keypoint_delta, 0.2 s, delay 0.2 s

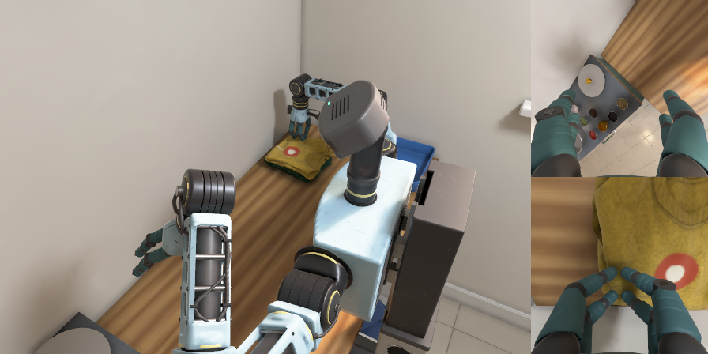R 98 907 1361, -2 100 1, -51 0 -86, 3, tips 19 -10 131, 19 9 131, -19 10 131, -19 -10 131. L -185 586 477, -39 91 16, 92 37 16, 112, tips 19 66 131, 19 -66 131, -19 -66 131, -19 67 131. Base. Camera 987, -3 63 77, 100 4 0

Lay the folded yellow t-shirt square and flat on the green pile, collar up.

R499509500503501503499501496t500500500i500500500m500500500r500500500 L500500500500500500500500500t500500500i500500500m500501500r500500500 B500500500
